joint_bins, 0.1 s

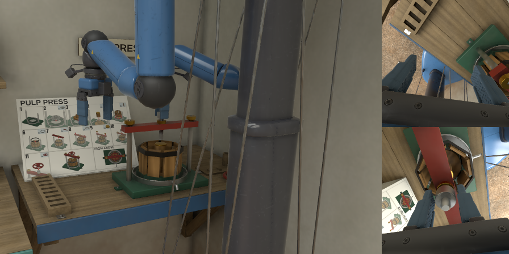R joints -35 5 105 0 -110 -47, 389 4 992, 0 0 -100, -99 14 0, 40. L joints 8 -12 125 0 -113 -160, 347 252 1003, 0 0 -100, 46 -89 0, 94. Torso joints 835. Base. Camera -804 650 1270, 82 -53 -23, -53 -85 5

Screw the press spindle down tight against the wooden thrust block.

128 128 128 128 128 83 107 128 128 128 128 128 128 255 128 128 128 128
